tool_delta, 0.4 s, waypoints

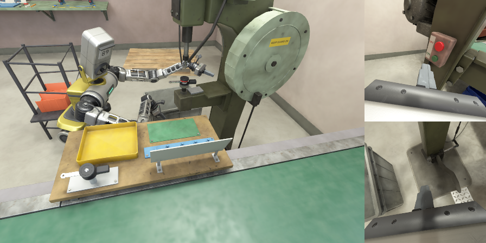R -99 901 1087, 54 83 11, 19 0 -98, 0. L 242 609 1232, 89 20 -40, -41 0 -91, 0. Base. Camera 1426, 3 65 76, 100 -4 0

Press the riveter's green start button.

R457544545501495499501 L502515542503504499500 B500500500
